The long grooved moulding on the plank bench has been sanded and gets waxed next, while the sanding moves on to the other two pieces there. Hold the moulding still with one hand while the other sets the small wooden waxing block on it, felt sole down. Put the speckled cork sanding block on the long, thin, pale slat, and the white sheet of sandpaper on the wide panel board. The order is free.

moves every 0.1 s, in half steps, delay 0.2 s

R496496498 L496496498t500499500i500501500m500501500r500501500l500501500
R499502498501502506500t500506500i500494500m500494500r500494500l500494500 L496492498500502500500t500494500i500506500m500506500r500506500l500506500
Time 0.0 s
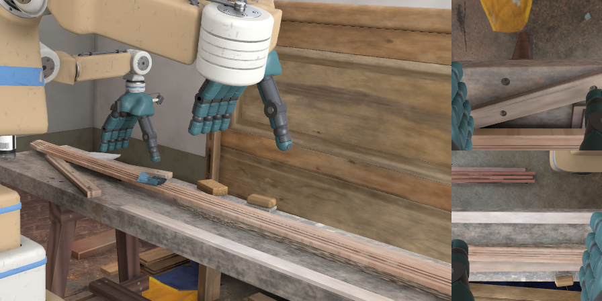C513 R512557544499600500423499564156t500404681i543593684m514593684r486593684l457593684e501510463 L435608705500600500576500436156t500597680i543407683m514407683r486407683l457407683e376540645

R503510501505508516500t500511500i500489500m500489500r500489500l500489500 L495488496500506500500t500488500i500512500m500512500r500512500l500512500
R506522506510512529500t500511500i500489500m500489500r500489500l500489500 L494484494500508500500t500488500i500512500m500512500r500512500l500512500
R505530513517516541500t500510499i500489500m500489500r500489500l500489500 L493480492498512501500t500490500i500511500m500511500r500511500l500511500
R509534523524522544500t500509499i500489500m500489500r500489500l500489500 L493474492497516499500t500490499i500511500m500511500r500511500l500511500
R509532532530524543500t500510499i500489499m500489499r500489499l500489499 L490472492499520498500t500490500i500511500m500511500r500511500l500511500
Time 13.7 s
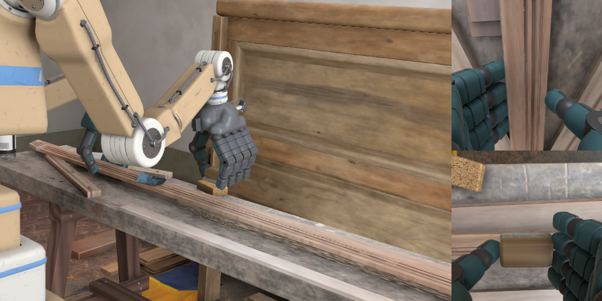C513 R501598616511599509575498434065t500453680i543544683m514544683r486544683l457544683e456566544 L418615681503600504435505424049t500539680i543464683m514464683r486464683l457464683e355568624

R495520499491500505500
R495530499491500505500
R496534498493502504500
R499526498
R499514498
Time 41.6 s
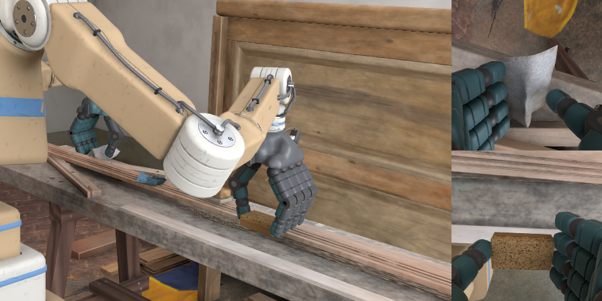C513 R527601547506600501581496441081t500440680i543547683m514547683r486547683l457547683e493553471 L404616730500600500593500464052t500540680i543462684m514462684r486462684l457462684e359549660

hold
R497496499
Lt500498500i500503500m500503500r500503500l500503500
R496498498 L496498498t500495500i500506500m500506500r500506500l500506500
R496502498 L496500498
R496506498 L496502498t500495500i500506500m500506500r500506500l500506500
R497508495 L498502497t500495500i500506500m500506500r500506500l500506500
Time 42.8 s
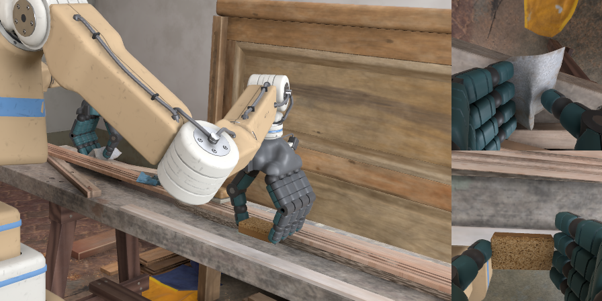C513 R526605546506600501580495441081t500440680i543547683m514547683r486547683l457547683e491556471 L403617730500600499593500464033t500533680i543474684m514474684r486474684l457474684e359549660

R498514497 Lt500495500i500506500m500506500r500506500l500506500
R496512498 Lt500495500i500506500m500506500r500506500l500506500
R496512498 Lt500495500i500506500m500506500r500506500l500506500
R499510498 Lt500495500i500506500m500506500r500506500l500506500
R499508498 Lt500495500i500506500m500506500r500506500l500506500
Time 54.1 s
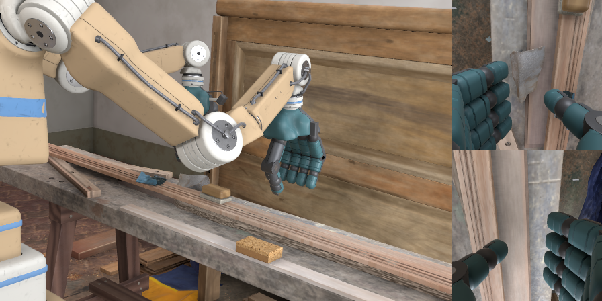C513 R542596600506600508565490575051t500460680i543537683m514537683r486537683l457537683e494561531 L481596656503599485440490420046t500537680i543466683m514466683r486466683l457466683e405542628

R467486547506500503500t500508499i500497500m500497500r500497500l500497500 L450464564512502497500
R457486558506500503500t500499500i500499500m500499500r500499500l500499500 L440470575510502497500
R453488562506500506500 L436478580510502497500
R453488565 L430488578509502495500
R451490563502500503500 L428494575509502495500
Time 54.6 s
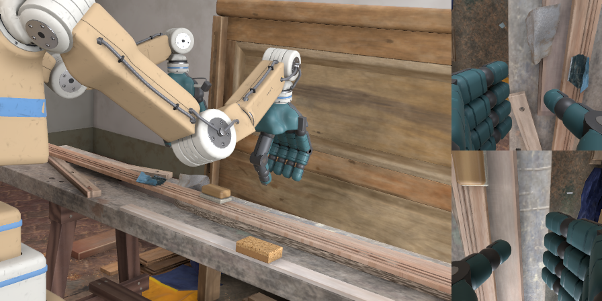C513 R534594613502599512565489575044t500464680i543534683m514534683r486534683l457534683e491561538 L470589673506600495439499421046t500537680i543466683m514466683r486466683l457466683e398546634

R447488564 L424498572507502496500
R446490562501500502500 L423502571507502496500
R442492560 L421504570507502496500
R440494556498500501500 L420504568507502496500
R439496554496500500500 L419500567508502498500
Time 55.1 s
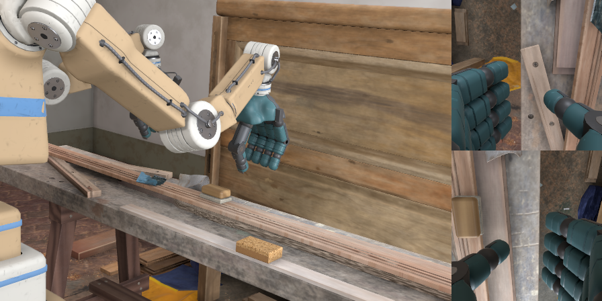C513 R520592630499599513565490575046t500463680i543534683m514534683r486534683l457534683e483559553 L451589694511599502438508422046t500537680i543466683m514466683r486466683l457466683e383553644

R437498551495500499500 L418496565509502499500
R435500548495498499500 L421490558510502501500
R431504545495498499500 L428484552511500503500
R431506541495500499500 L446482539508500502500
R430510534493500500500 L463486524506500503500
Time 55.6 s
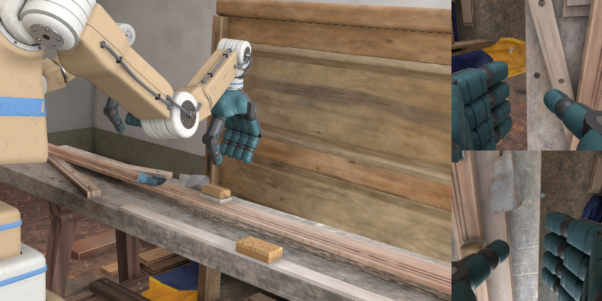C513 R503593645499600508565494576046t500463680i543534683m514534683r486534683l457534683e472556567 L429588712513599509436515424046t500537680i543466683m514466683r486466683l457466683e366555653

R437512528493500500500 L483490510
R445514521493500500500
R460510512496500500500
R473506505497500499500
R486500499
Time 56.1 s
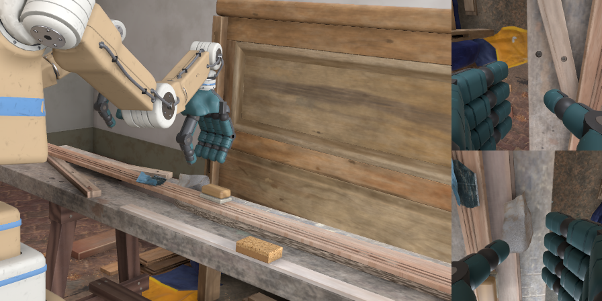C513 R486597654500600501565499576046t500463680i543534683m514534683r486534683l457534683e460553577 L423586717511599513436517425046t500537680i543466683m514466683r486466683l457466683e360554656

hold
hold
hold
hold
hold
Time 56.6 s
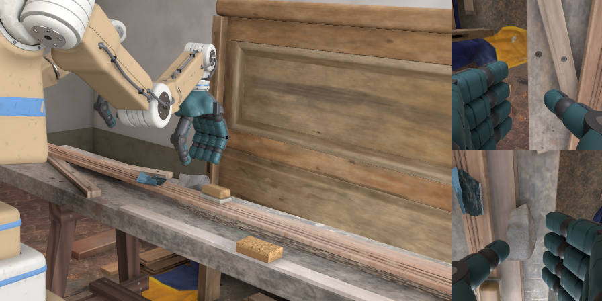C513 R484598655501600500565500576046t500463680i543534683m514534683r486534683l457534683e457553578 L423586717511599513436517425046t500537680i543466683m514466683r486466683l457466683e360554656

L502496496
hold
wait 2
R503516494499496503500
R507538491499492503500
R508554490500492500500 L501496497
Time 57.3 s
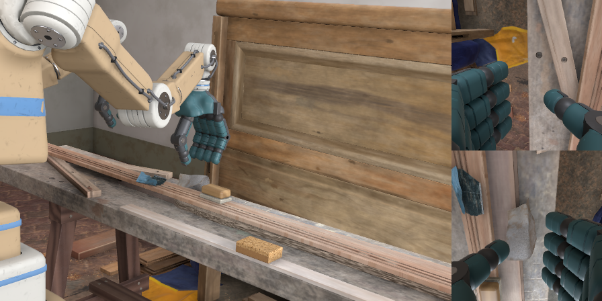C513 R484598654501600500565500576046t500463680i543534683m514534683r486534683l457534683e457553578 L423586717511599513436517425046t500537680i543466683m514466683r486466683l457466683e360554656

R507556491500494500500
R501548495501496502500
R500534496
R500516496502500499500
hold
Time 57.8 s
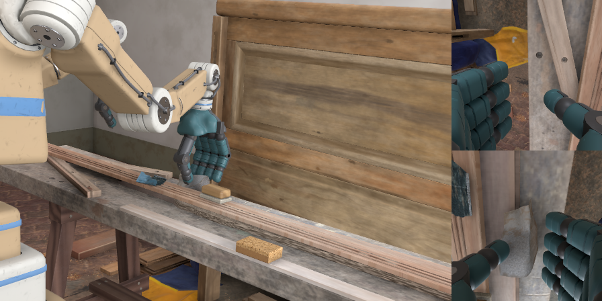C513 R486611653499600499560502580046t500463680i543534683m514534683r486534683l457534683e458555576 L423586717511599513436517425046t500537680i543466683m514466683r486466683l457466683e360554656

R499496498
hold
hold
Rt500502500i500498500m500498500r500498500l500498500
Rt500504500i500496500m500496500r500496500l500496500
hold
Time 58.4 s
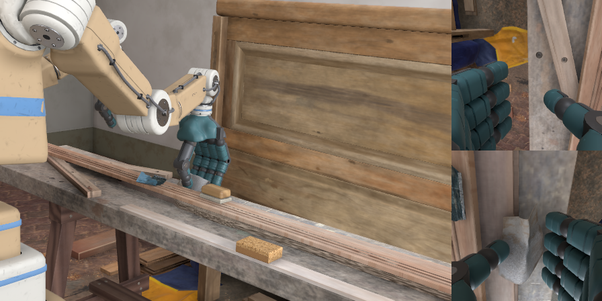C513 R486614654499600499560501580046t500463680i543534683m514534683r486534683l457534683e457556576 L423586717511599513436517425046t500537680i543466683m514466683r486466683l457466683e360554656

Rt500504500i500496500m500496500r500496500l500496500
Rt500504500i500496500m500496500r500496500l500496500
Ri500496500m500496500r500496500l500496500
Rt500504500i500496500m500496500r500496500l500496500
Ri500496500m500496500r500496500l500496500
